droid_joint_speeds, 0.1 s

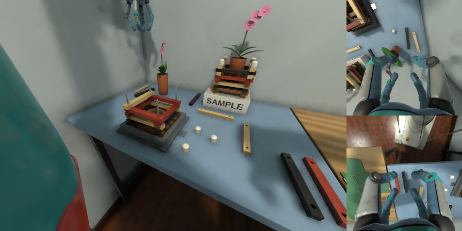R joints 110 38 -94 124 101 -66 44, 301 -59 164, 1 1 -100, 50 86 1, 44, tips 0 -28 123, 28 0 123, 0 29 123, -28 0 123. L joints 117 83 -125 63 -58 87 125, 471 583 291, 0 -1 -100, -69 73 -1, 43, tips 0 28 123, 28 0 123, 0 -29 123, -29 0 123. Torso joints 432. Base. Head 45 33. Camera 140 63 245, 59 59 -54, 71 -71 0

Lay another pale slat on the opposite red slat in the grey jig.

[-0.01, 0.00, -0.01, 0.01, -0.03, 0.01, 0.01, 0.65, 0.000, 0.000, 0.000, 0.000, 0.000, 0.000, 0.000, 0.000, 0.000, 0.000, 0.000, 0.000, -0.55, 0.03, 0.08, -0.01, 0.07, -0.46, 1.02, 0.65, 0.000, 0.000, 0.000, 0.000, 0.000, 0.000, 0.000, 0.000, 0.000, 0.000, 0.000, 0.000, 0.008, 0.000, 0.000, 0.00, 0.00, 0.00]
